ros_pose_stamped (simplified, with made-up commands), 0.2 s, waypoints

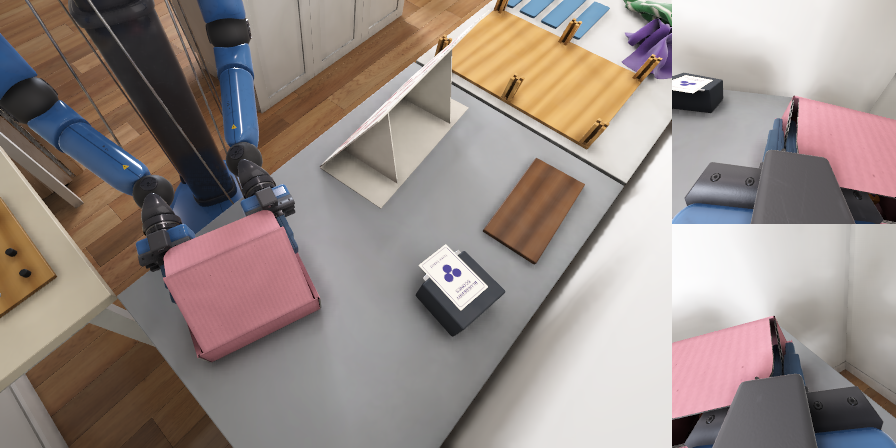R 574 -41 118, 100 0 -8, 0 -100 -6, 6. L 566 168 120, 99 8 -6, 9 -100 5, 6. Base. Camera 857 141 748, -43 18 -89, 40 92 0
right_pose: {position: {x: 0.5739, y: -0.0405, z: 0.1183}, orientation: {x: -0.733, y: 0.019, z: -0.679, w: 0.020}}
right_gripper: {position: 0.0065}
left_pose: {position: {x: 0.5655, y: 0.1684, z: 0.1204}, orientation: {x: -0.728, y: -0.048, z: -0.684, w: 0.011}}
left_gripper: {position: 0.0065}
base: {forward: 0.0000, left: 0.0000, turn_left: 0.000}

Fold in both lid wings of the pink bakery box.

right_pose: {position: {x: 0.5711, y: -0.0421, z: 0.1148}, orientation: {x: -0.727, y: -0.001, z: -0.687, w: 0.017}}
right_gripper: {position: 0.0245}
left_pose: {position: {x: 0.5667, y: 0.1698, z: 0.1171}, orientation: {x: -0.732, y: -0.054, z: -0.679, w: 0.013}}
left_gripper: {position: 0.0000}
base: {forward: 0.0000, left: -0.0001, turn_left: 0.000}
